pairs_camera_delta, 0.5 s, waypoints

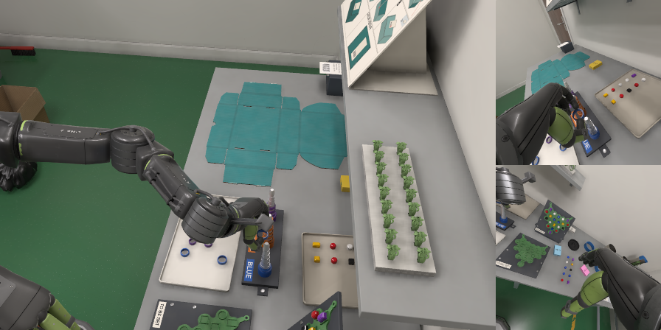R -278 223 600, -1 72 69, 95 22 -21, 96, tips 15 -12 123, 21 106 124, 4 106 125, -13 107 122, -28 104 102. L 34 152 962, 34 68 65, -29 73 -62, 12, tips 17 -27 107, 18 -63 108, 7 -44 68, -10 -41 61, -21 -40 55. Base. Camera 913, 1 -72 -69

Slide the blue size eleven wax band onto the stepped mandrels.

R: position x=+0 y=-1 z=+0 rotation rx=-0.1 ry=+0.0 rz=+0.0 | L: position x=+7 y=+12 z=+0 rotation rx=-0.5 ry=+0.1 rz=-0.1 grip=-2 thumb thumb_x=+0 thumb_y=-1 thumb_z=-1 index index_x=+1 index_y=+2 index_z=-1 middle middle_x=+0 middle_y=+0 middle_z=+1 ring ring_x=+0 ring_y=+0 ring_z=+1 little little_x=+0 little_y=+0 little_z=+0 | base forward=+0 left=+0 turn_left=+0.0
